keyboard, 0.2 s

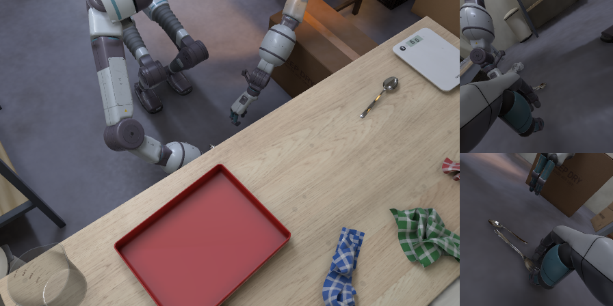R -13 1764 916, 0 100 0, 68 0 73, 27, tips 21 34 153, 30 82 154, 6 82 155. L 47 1668 1173, 1 100 1, 68 -1 74, 26, tips 21 -34 153, 30 -81 155, 6 -81 155. Base. Camera 1790, 0 87 50, 100 0 0

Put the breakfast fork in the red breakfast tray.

R> a9 r10 w13 e6 x3 thumb 0 -1 0 index 0 1 0 L> x1
